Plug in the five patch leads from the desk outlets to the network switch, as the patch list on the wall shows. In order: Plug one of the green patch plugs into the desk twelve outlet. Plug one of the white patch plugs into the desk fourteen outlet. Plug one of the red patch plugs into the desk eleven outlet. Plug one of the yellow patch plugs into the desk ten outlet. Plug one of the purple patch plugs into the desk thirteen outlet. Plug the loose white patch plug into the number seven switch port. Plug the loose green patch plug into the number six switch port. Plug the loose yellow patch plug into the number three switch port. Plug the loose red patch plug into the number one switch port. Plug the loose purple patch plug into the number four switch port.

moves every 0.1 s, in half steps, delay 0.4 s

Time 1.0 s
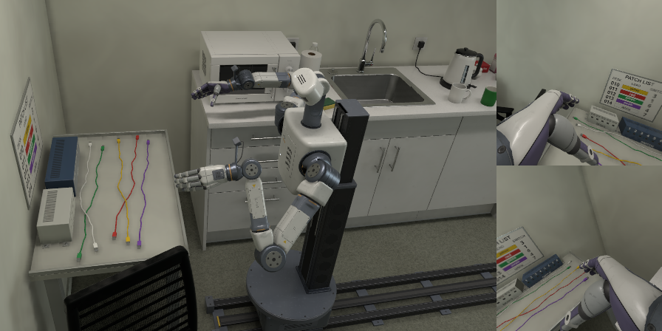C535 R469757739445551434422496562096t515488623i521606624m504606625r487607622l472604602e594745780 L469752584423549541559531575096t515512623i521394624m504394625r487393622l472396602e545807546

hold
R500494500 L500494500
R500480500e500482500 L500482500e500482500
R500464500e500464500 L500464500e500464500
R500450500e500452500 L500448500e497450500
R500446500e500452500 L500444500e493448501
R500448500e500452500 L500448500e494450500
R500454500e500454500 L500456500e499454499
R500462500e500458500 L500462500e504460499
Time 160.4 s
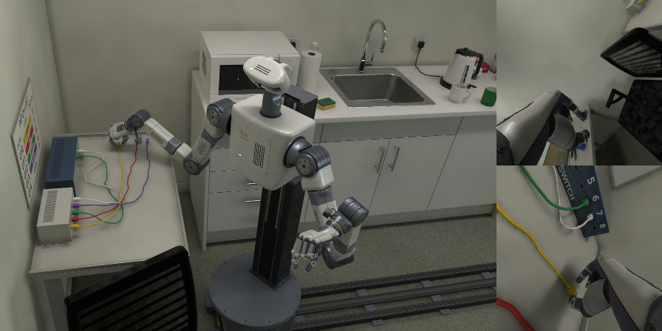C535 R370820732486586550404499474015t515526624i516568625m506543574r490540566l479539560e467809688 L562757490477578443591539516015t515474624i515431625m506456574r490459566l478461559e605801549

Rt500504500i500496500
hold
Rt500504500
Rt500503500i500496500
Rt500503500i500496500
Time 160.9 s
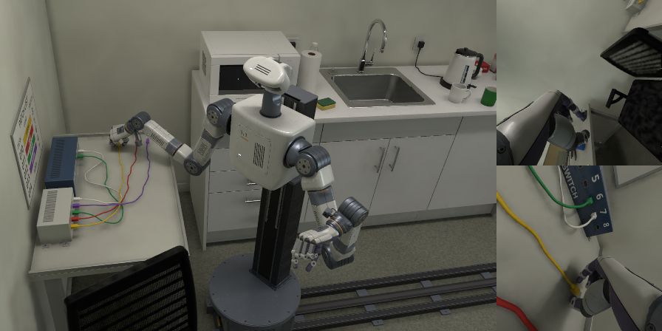C535 R370822732486586550404499474015t515526624i516568625m506543574r490540566l479539560e468810687 L562757490477578443591539516015t515474624i515431625m506456574r490459566l478461559e605801549

Rt500503500i500496500
Rt500503500i500496500
Rt499503500i500496500
Rt499504500i500497500
Rt500504499i500495499m500500499
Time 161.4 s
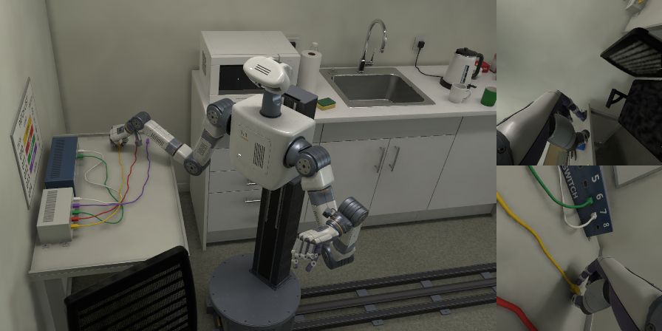C535 R370822732486586550404499474006t516531624i516562625m506543574r490540566l479539560e468810687 L562757490477578443591539516015t515474624i515431625m506456574r490459566l478461559e605801549

Rt501513496i502487495m500500497r500501498l500501498
Rt503521491i504479490r500500497l501500497
Rt503522491i504478490m500500497l501501497
Rt503523491i504478491m500500497r500500497l501501497
R500496500m500500497r500500497
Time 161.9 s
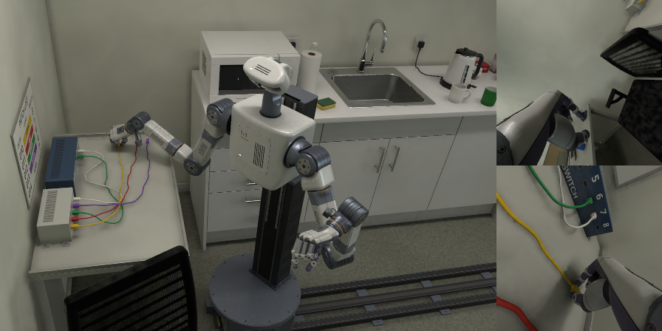C535 R370822732486586550404499474003t515534624i516560626m506544574r490540566l479539560e468810687 L562757490477578443591539516015t515474624i515431625m506456574r490459566l478461559e605801549

R500482497500498500500i501477490m500500497l500500498
R503460494500492500500m500500497r500500497l500500498
R506436491500480500500
R507422487500468500500t504523491i504478490m500500497r500501497l500501498e486482540
R505418477500460500500e482478541
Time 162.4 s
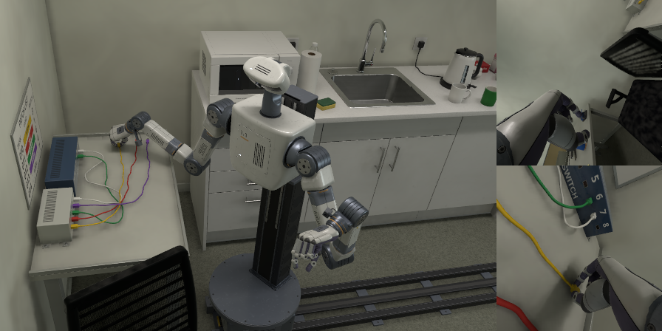C535 R370822732486586550404499474001t514535624i517558625m506544569r490540561l479540555e468810687 L562757490477578443591539516015t515474624i515431625m506456574r490459566l478461559e605801549

R501424465499458499500
R497440446499458499500t505523491i502477490m500501498r500501498l500501498
R495458431499460499500
R492478422500460500500
R491488418500460500500i504478490m500500499r499502499
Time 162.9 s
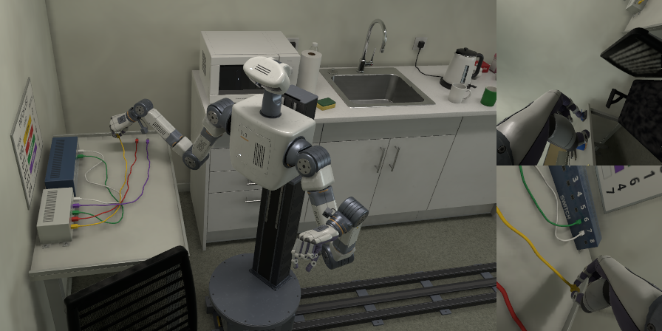C535 R370807729476585546410499456001t515535624i518558625m506544565r490541558l478541553e466807694 L562757490477578443591539516015t515474624i515431625m506456574r490459566l478461559e605801549

R489494417499458499500
R488494415497458500500
R489494417497458500500e479494493
R489494417499460499500e476494490
R489492417499460499500i500477489
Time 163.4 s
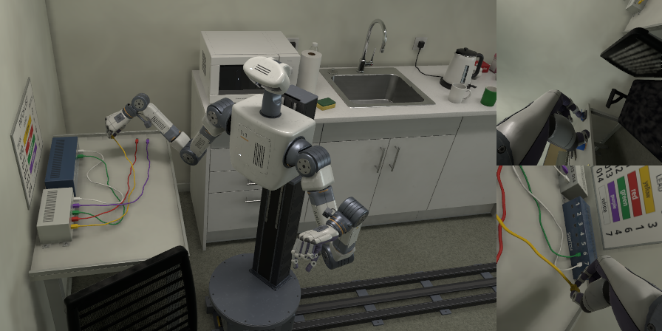C535 R368797710461586534434500425002t516535624i518558625m506545563r490543556l478542551e463804699 L562757490477578443591539516015t515474624i515431625m506456574r490459566l478461559e605801549

R489494417499460499500
R488494418500460500500t506523491
R488496418500458500500
R484502420497460500500
R480512424497460500500
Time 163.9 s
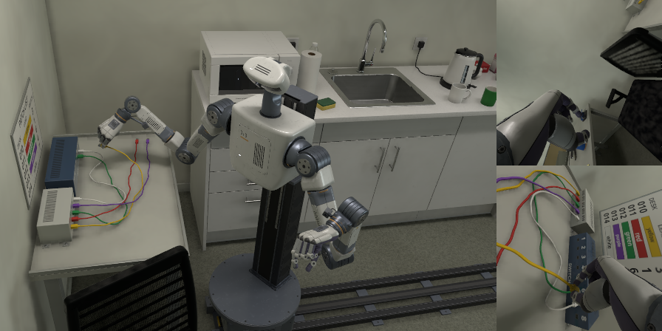C535 R365795688453586518464500407001t515535624i519558625m506545563r490543556l478542551e458802697 L562757490477578443591539516015t515474624i515431625m506456574r490459566l478461559e605801549

R471532438499460501500e467486482
R466552455500460500500
R462568473499466499500
R462566488499476499500
R467550493499486501500
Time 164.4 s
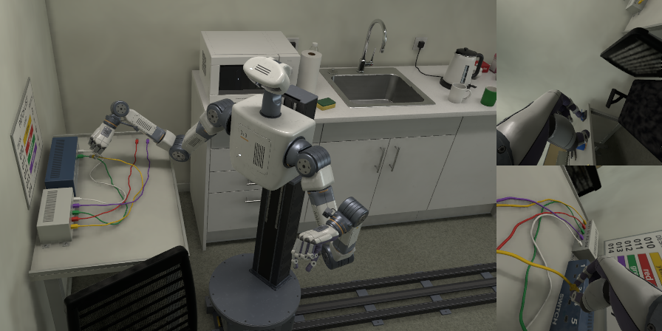C535 R361796667449586500499499400002t518535624i518558625m506545563r490543556l478542551e450798696 L562757490477578443591539516015t515474624i515431625m506456574r490459566l478461559e605801549

R473528493
R484510496
hold
hold
hold
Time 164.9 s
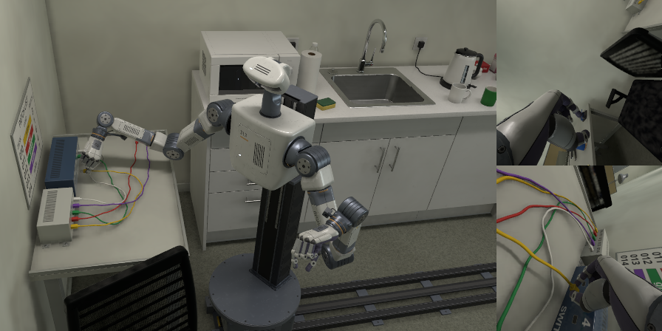C535 R352811662451586488521499402002t518535624i518558625m506545563r490543556l478542551e443794693 L562757490477578443591539516015t515474624i515431625m506456574r490459566l478461559e605801549

R500500500
R497500500500498500500
R492500500500492503500
R492498500500492503500
R496500501500496503500
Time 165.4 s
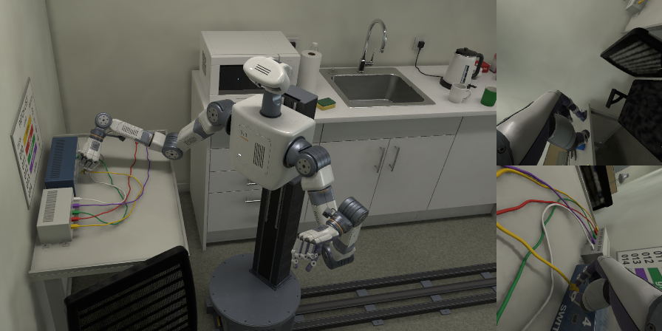C535 R351811661451586488521499402002t518535624i518558625m506545563r490543556l478542551e442794692 L562757490477578443591539516015t515474624i515431625m506456574r490459566l478461559e605801549

R500500500
hold
hold
R500500500500498500500
hold
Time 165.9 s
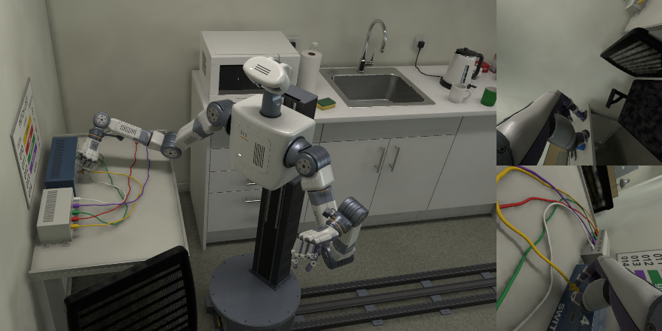C535 R349811661450585486525499403002t518535624i518558625m506545563r490543556l478542551e441792693 L562757490477578443591539516015t515474624i515431625m506456574r490459566l478461559e605801549

R497500500501496501500
hold
R496500499
R494500497
R493500499
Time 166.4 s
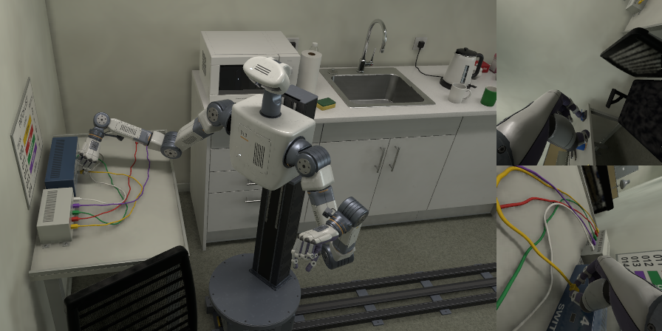C535 R349811661449585486526499403002t518535624i518558625m506545563r490543556l478542551e441792693 L562757490477578443591539516015t515474624i515431625m506456574r490459566l478461559e605801549

R492500500
R492500500t502523491i502478490
R490500499
R487500499
R484502499
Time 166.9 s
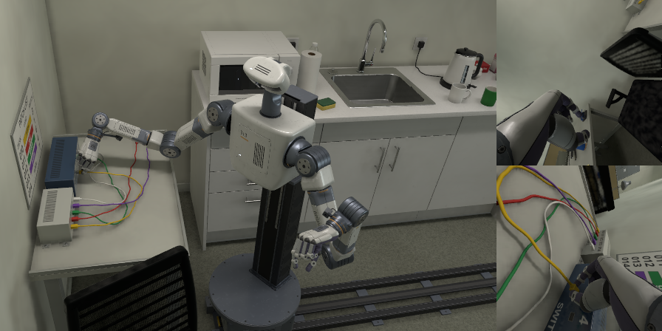C535 R348811661449585486527500404002t518535624i518558625m506545563r490543556l478542551e439792692 L562757490477578443591539516015t515474624i515431625m506456574r490459566l478461559e605801549

R500502500
hold
hold
hold
hold
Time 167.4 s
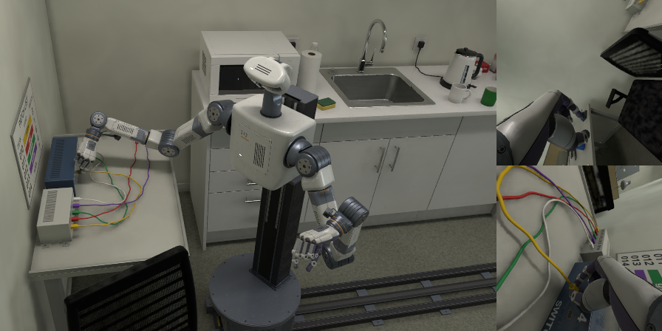C535 R347811661450585486527500404002t519535624i519558625m506545563r490543556l478542551e438790692 L562757490477578443591539516015t515474624i515431625m506456574r490459566l478461559e605801549

hold
Rt501517494i501483493
Rt500505499i500495499
R500500500t500499500i500501500
R499500499t500497500i500503500
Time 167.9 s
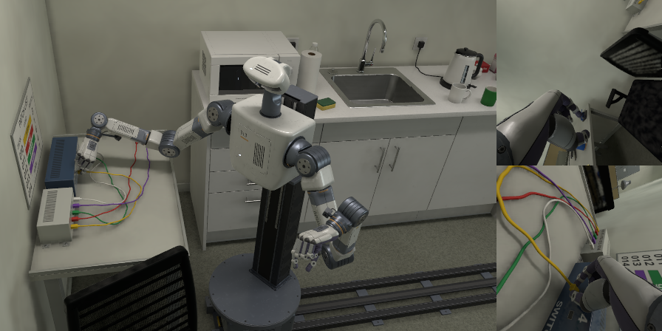C535 R347811661449585486527500404002t518535624i518558625m506545563r490543556l478542551e439791692 L562757490477578443591539516015t515474624i515431625m506456574r490459566l478461559e605801549

Rt500495500i500505500m500500501
Rt499495500i499506500m500499505r500499502l500499501
Rt498496500i498505500m500500506r500498506l501498505
Rt498498500i498502500m500500506r500498504l500498504
R503500500t498500500m500500506r500498507l501499506
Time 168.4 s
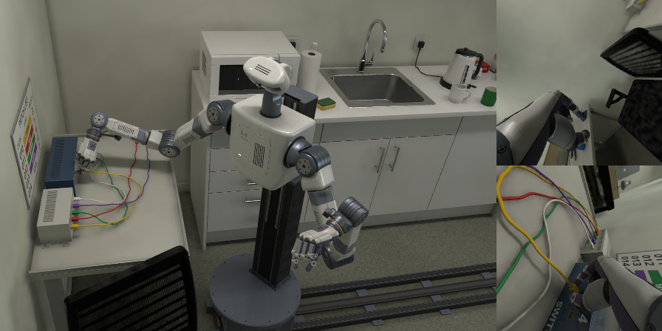C535 R347811661449585486527500404005t518532624i518560626m506545563r490543556l478542551e438791692 L562757490477578443591539516015t515474624i515431625m506456574r490459566l478461559e605801549

R510502501501504499500i499500500
R517506503500508497500m500499503r500499505l501500504
R518508504m500500502
R518508504
hold
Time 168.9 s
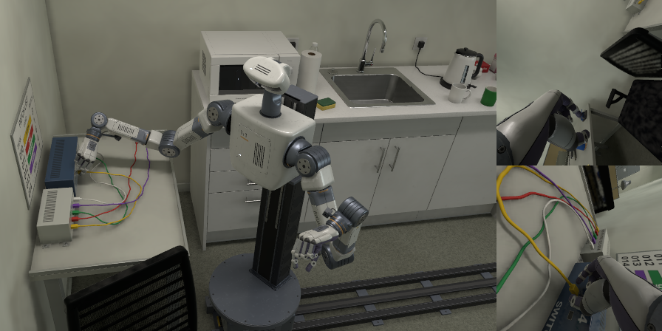C535 R347811661449585486527500404012t515528624i516566626m506544571r490540562l478539556e438791692 L562757490477578443591539516015t515474624i515431625m506456574r490459566l478461559e605801549

hold
R500500500
hold
Rt500501500i500498500
Rt500505500i500494500
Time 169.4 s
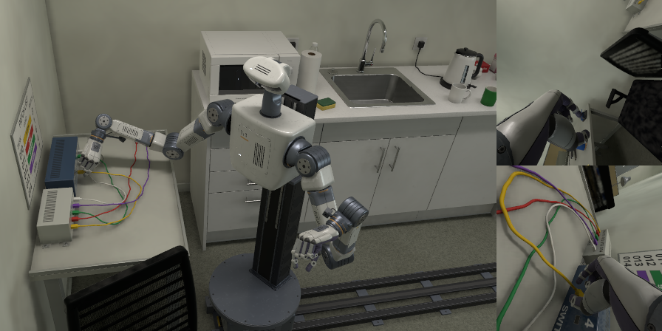C535 R351813661450585488524500403012t515528624i515566626m506544574r490540566l479539559e443794693 L562757490477578443591539516015t515474624i515431625m506456574r490459566l478461559e605801549

hold
Rt500505500i500494500
Rt500505500i501494500
Rt500504500i501494500
Rt500505500i501493500
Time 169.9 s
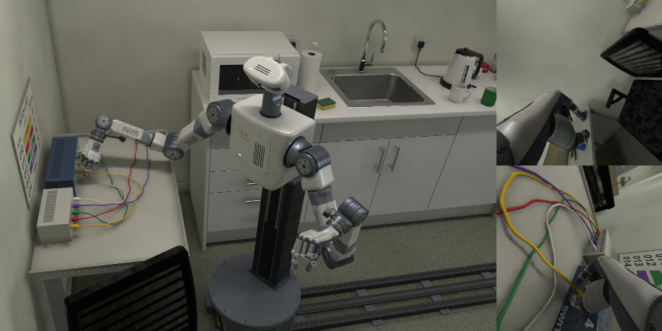C535 R351813661450586488524500403008t515530624i515563626m506544574r490540566l479539559e443794693 L562757490477578443591539516015t515474624i515431625m506456574r490459566l478461559e605801549

Rt500505500i501494499
Rt500505499i501493498
Rt501514496i502485495m500500498r500501498l500500498
Rt502521492i504478491m500500497r500500497
R499500499t502523491i504477490m500500497l501500497
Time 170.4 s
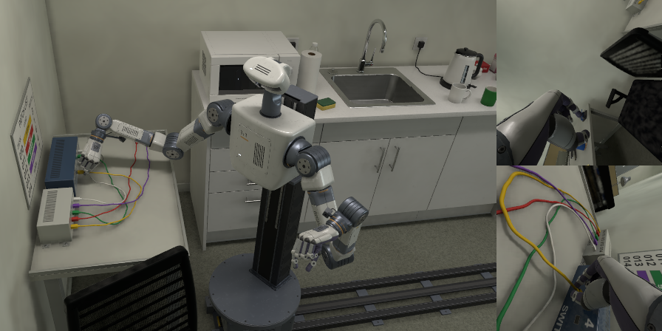C535 R351813661450586488524500403000t515536625i516555626m506544574r490540566l479539559e443794693 L562757490477578443591539516015t515474624i515431625m506456574r490459566l478461559e605801549

R494498497i504477490m500500497r500500497
R490498496t502524490i504477489m500500497r500500497l501501498
R483498497t502526489i504475488m500500497l500500498
R477500497m500500497r500500497l500500498
R473500496m500500497l500500498
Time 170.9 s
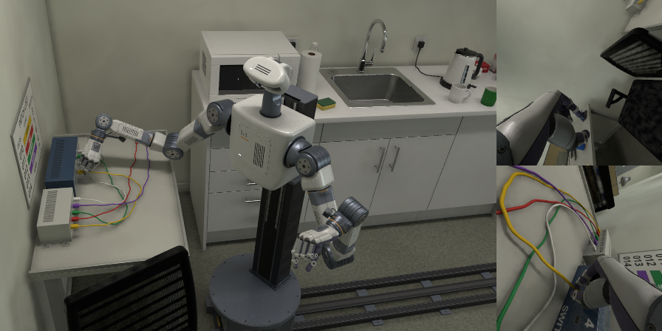C535 R351813661450586488524500403000t515537625i516553626m506544571r490540563l479540557e443794693 L562757490477578443591539516015t515474624i515431625m506456574r490459566l478461559e605801549

R472500495m500500497r500501497l500501498
R472500495500502503500
R477502495m500500497r500501498l500501498
hold
R483502497
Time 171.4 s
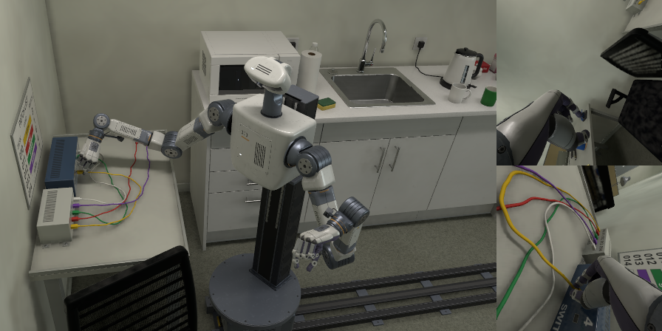C535 R349813661451586487524500403000t518537625i518553626m506544566r490540559l479540554e440792692 L563757490476578443591539516015t515474624i515431625m506456574r490459566l478461559e605801549

R490502499t499525490m500501499r500501499l500501499
R500502500
R507502501
R508502500r500502499
hold
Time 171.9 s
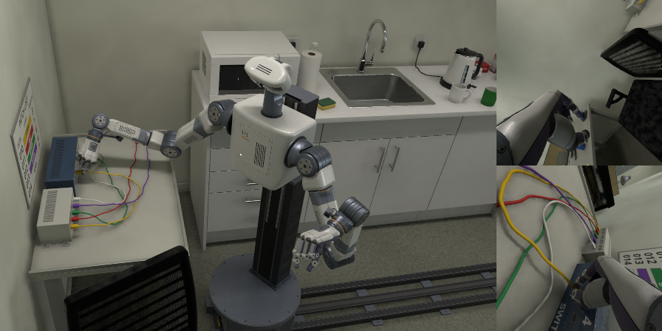C535 R349812661451586488524500403000t519537625i518553626m506544563r490541557l478541551e439792692 L563757490476578443591539516015t515474624i515431625m506456574r490459566l478461559e605801549

R504500499
hold
hold
R500500500
hold
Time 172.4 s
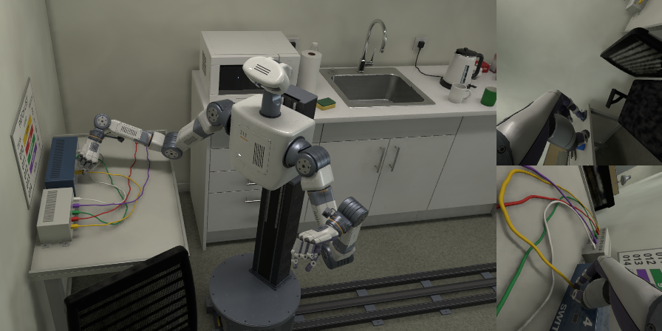C535 R349813661449585488523500403000t517537625i517553626m506545562r490543556l478542551e441793693 L562757490477578443591539516015t515474624i515431625m506456574r490459566l478461559e605801549

hold
hold
R500500500
hold
hold
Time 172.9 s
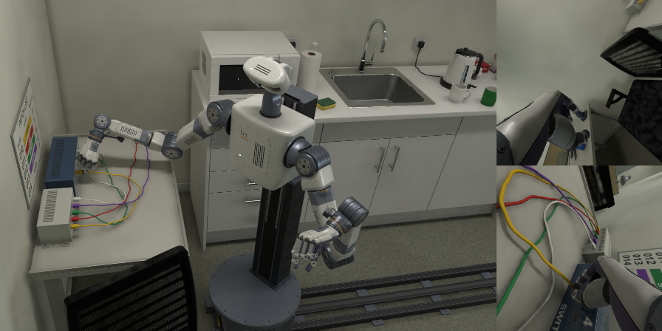C535 R349813661450585488523500403000t517537625i517553626m506545562r490543556l478542551e441793693 L562757490477578443591539516015t515474624i515431625m506456574r490459566l478461559e605801549

hold
hold
Rt501520492i503480491m500500502r500499501l501499501
R503500500t499506497i500496497m500499506l501498503
Rt498492499i498511499m500499509r500498505l501497506
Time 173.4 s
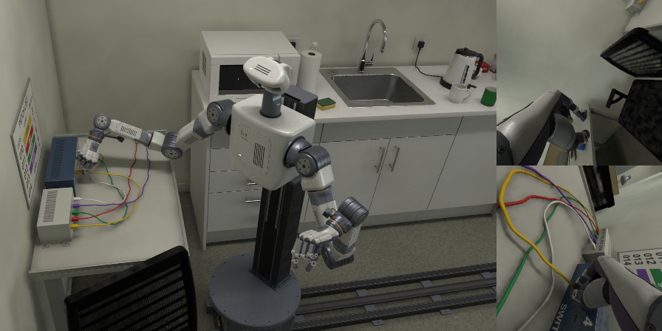C535 R349813661450586488523500403000t517537625i517553626m506545562r490543556l478542551e441793693 L562757490477578443591539516015t515474624i515431625m506456574r490459566l478461559e605801549

Rt499488499i499514499m500501507r500498509
Rt500487500i499515499m500500506
R501498499t500493500i499508500l500500502
Rl500500502
Ri500499501
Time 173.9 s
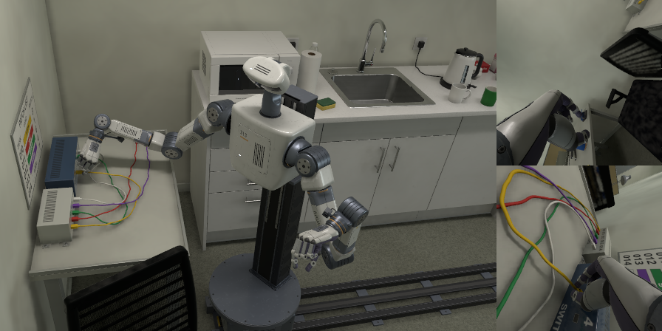C535 R350813661450586488523500403001t515535624i516557625m506544570r490541559l479539555e441793693 L562757490477578443591539516015t515474624i515431625m506456574r490459566l478461559e605801549

Rr500500501l500500502
hold
R504484501t500501501
R509464503
R521442504500508500500
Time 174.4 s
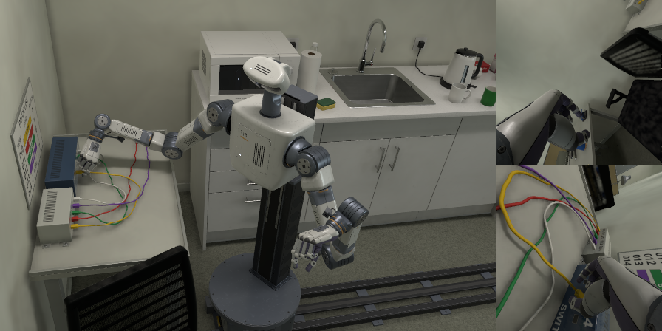C535 R350813661450586488523500403016t515525624i515569625m507544574r490540566l479539558e442793693 L562757490477578443591539516015t515474624i515431625m506456574r490459566l478461559e605801549

R534430505500520500500
R544432518500532500500
R548440531500538500500
R547462549500540500500e541526510
R540482565500540500500e544526507
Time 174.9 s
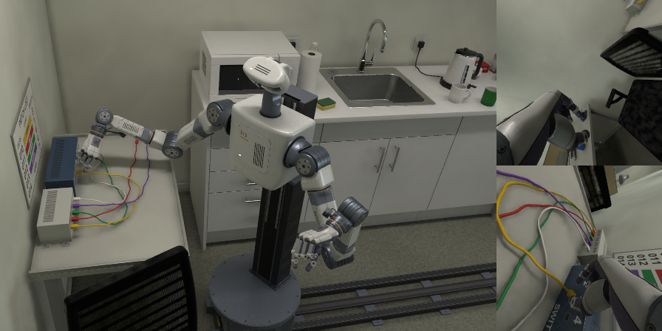C535 R353804661449585490520500402015t515526625i515568626m507544574r490540566l478539560e442793694 L562757490477578443591539516015t515474624i515431625m506456574r490459566l478461559e605801549

R535500573500540497500
R533506578500542497500
R530510578500542500500
R532510579500542500500
R532510579500540500500
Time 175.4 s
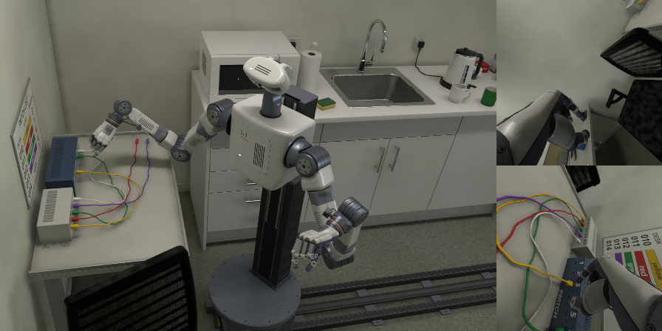C535 R364794673448585507487500401015t515526625i515568626m507544574r490540566l478539560e451799697 L562757490477578443591539516015t515474624i515431625m506456574r490459566l478461559e605801549

R530510578501540499500e538518498
R529510579501542499500e534516494
R530510578501542499500e532514493
R529510579500542500500
R529510579501540501500
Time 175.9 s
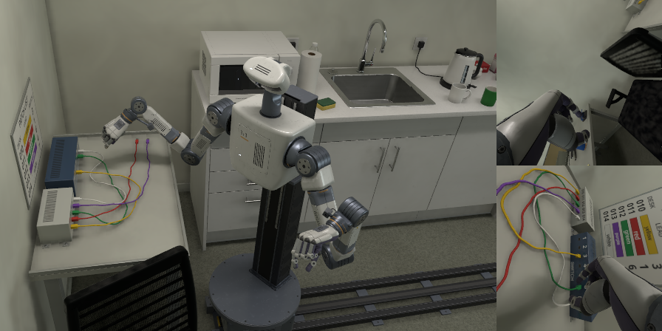C535 R372796694454586524453499412015t515526625i515568626m507544574r490540566l478539560e463804699 L562757490477578443591539516015t515474624i515431625m506456574r490459566l478461559e605801549

R529510579503540500500
R529510579501542499500
R529510579500542500500
R529512579500542500500
R527524575500540500500e513510487
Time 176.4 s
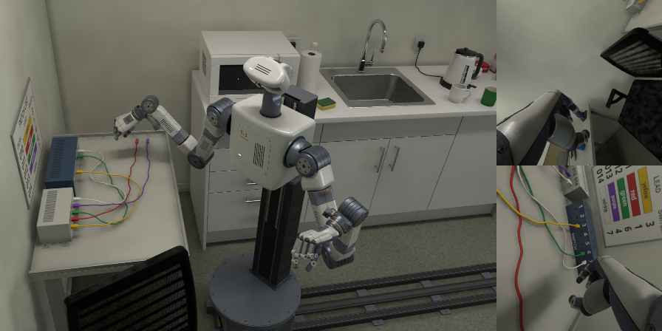C535 R380799714466586538425499434015t515526625i515568626m507544574r490540566l478539560e471807697 L562757490477578443591539516015t515474624i515431625m506456574r490459566l478461559e605801549

R522538569501540499500e511512480
R516554558501540499500e512514470
R509566545501540499500
R503564528501532501500
R499554516501520501500
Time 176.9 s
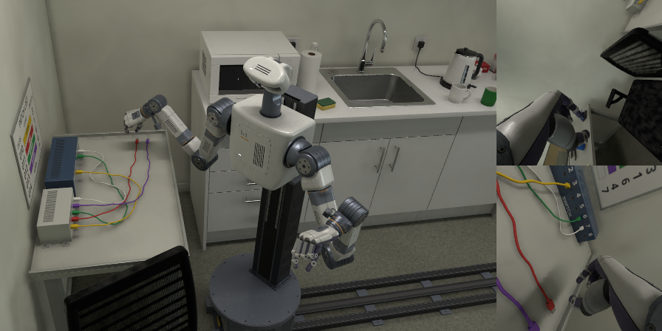C535 R388803734481586547407499464015t515526625i515568626m507544574r490540566l478539560e476809696 L562757490477578443591539516015t515474624i515431625m506456574r490459566l478461559e605801549

R499534507
hold
R500502500
hold
hold
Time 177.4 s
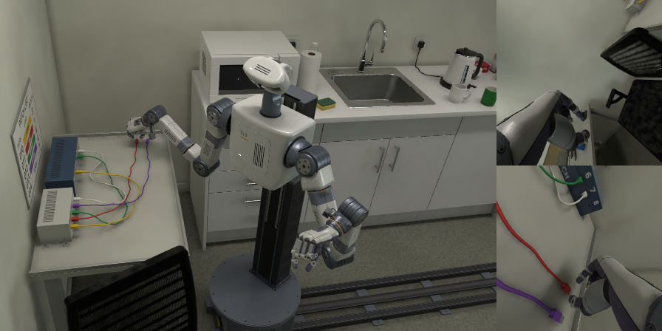C535 R390817743495586551401500490015t515526625i515568626m507544574r490540566l478539560e478812689 L562757490477578443591539516015t515474624i515431625m506456574r490459566l478461559e605801549

R499510499
R497520500500502500500
R497524500
R497520500
R500514500
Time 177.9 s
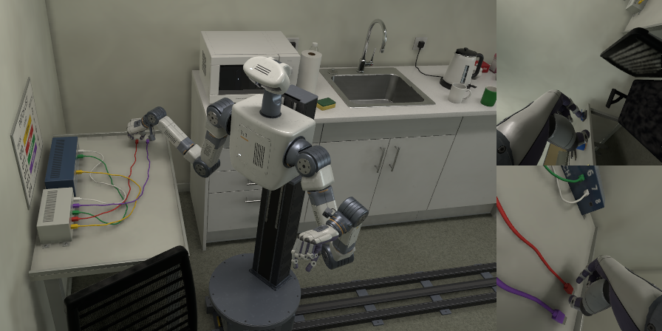C535 R390818743495586551401500490015t515526625i515568626m507544574r490540566l478539560e479812688 L562757490477578443591539516015t515474624i515431625m506456574r490459566l478461559e605801549

hold
hold
hold
Rt500506500i500494500
hold
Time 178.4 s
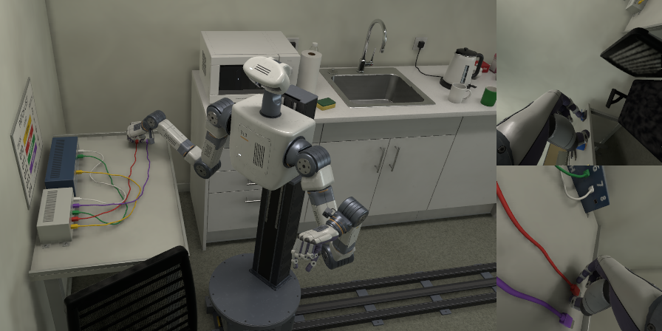C535 R389822743495586551400500491015t515526625i515568626m507544574r490540566l478539560e480813687 L562757490477578443591539516015t515474624i515431625m506456574r490459566l478461559e605801549

Rt500506500i500494500
Rt500506500i501494500
Rt500506500i501494500
Rt500506500i501494500
Rt501509497i501491497r500500499l501500499
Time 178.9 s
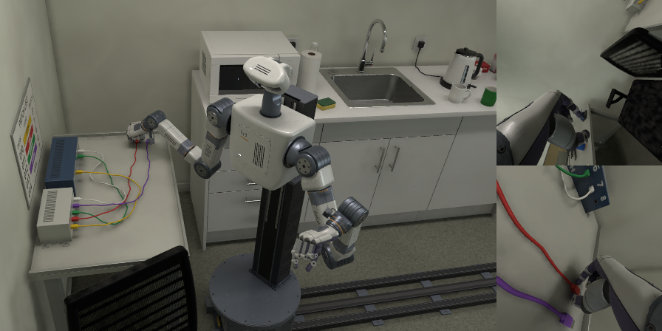C535 R389823743495586551400500491008t515531625i515563626m507544574r490540566l478539560e480813687 L562757490477578443591539516015t515474624i515431625m506456574r490459566l478461559e605801549

R500500500t502518493i503482493m500500497r500500497l501500497
Rt502525489i504475488
Ri504477489m500500497r500500497
Rt503525490i504475489m500500497r500500497l501500497
Ri503475489m500500497
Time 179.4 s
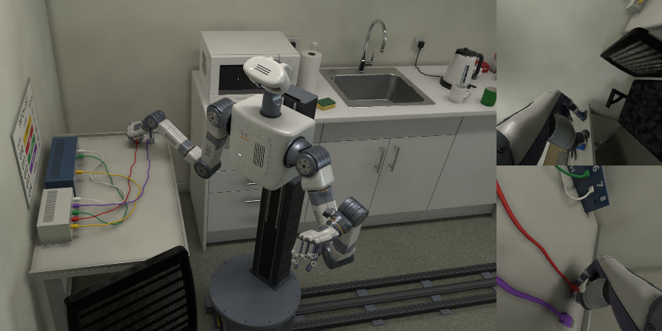C535 R389822743495586551400500491002t515534625i516559626m506544574r490540566l479539559e480813687 L562757490477578443591539516015t515474624i515431625m506456574r490459566l478461559e605801549

Rm500500497r500500497
Rm500500497r499500497l500500498
hold
Rm500500497r500501497l500501498
hold
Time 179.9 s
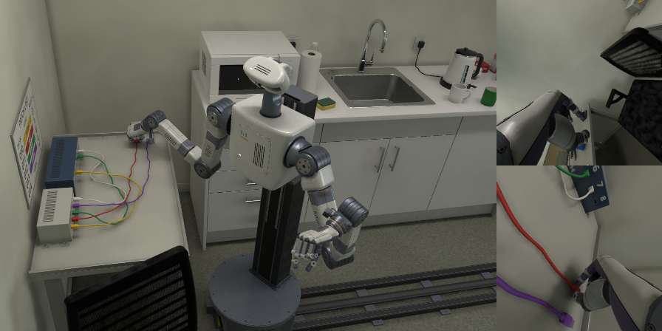C535 R389822743495586551400500491001t514535624i516559626m507544569r491540561l480539555e480813687 L562757490477578443591539516015t515474624i515431625m506456574r490459566l478461559e605801549

Rt505525490m500500497r500501498l500501499
hold
hold
R500488497500498500500m500501499r500501499l500501499
R500468494500494500500
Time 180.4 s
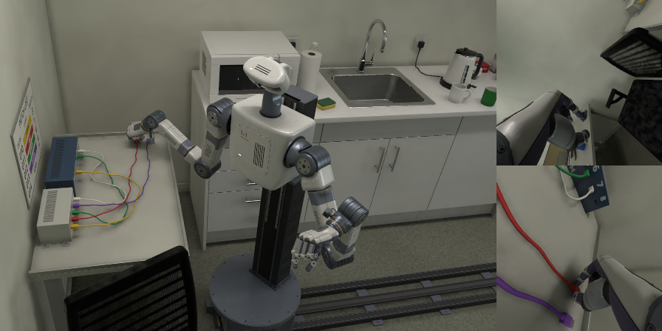C535 R389822743495586551400500491001t514535624i517558626m507544565r491541557l479540552e480813687 L562757490477578443591539516015t515474624i515431625m506456574r490459566l478461559e605801549

R501440490500486500500
R503418486499474499500t505525490r499501499l500501500e485484541
R501408473499464499500e482480547
R497414452500460500500e481482540
R488436429500458500500e483486526
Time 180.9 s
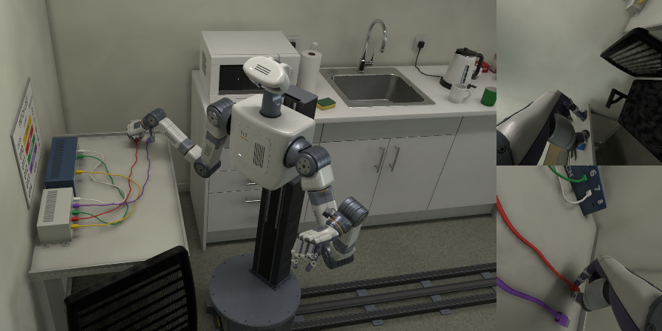C535 R389820742494586551401500489001t515535624i517558626m507545563r490542556l478541551e480813688 L562757490477578443591539516015t515474624i515431625m506456574r490459566l478461559e605801549

R482460410500456500500e485492510
R478482400499458499500
R477492398499458499500
R477494398499458499500
R477496398497458500500
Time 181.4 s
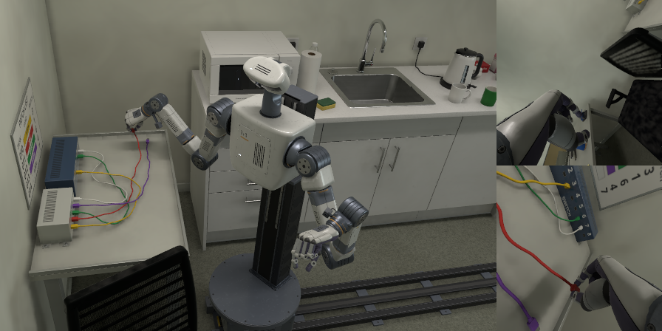C535 R388800733480586548408500461002t515535625i517558626m507545562r490543556l478542551e476809697 L562757490477578443591539516015t515474624i515431625m506456574r490459566l478461559e605801549

R477496398497458500500t506525490r500501500
R477494398499458501500e472496489
R475494397500458500500e467496488
R475496400499458499500e465492488
R475496400499458499500e462490490
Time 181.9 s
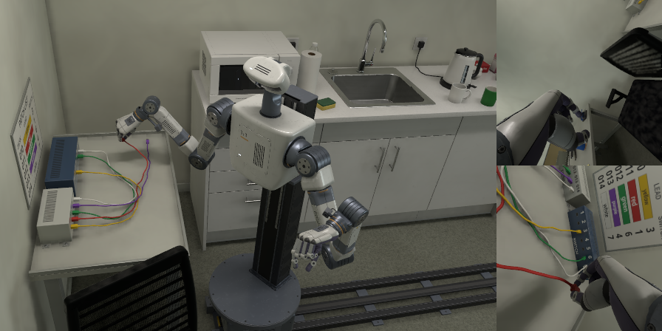C535 R381797704464586536431500428002t515535625i517558626m507545562r490543556l478542551e473808697 L562757490477578443591539516015t515474624i515431625m506456574r490459566l478461559e605801549

R475496400497460500500
R475494400499460501500
R474494398497458500500
R474496401497458500500
R472500400497458500500e449480475
